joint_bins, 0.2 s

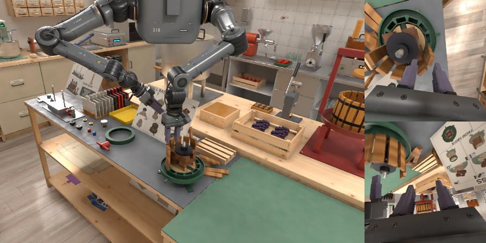R joints 43 63 -90 130 -29 -12 39, 250 -78 298, 0 70 -71, -100 0 0, 46. L joints 77 -1 -116 79 -60 -8 5, 415 -47 224, 1 -4 -100, 25 -97 5, 35. Torso joints 748. Base. Camera 1358 -256 817, -86 23 -46, 23 97 5

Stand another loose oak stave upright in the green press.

128 128 128 128 128 128 128 124 125 169 139 165 135 115 159 130 128 128 128 128
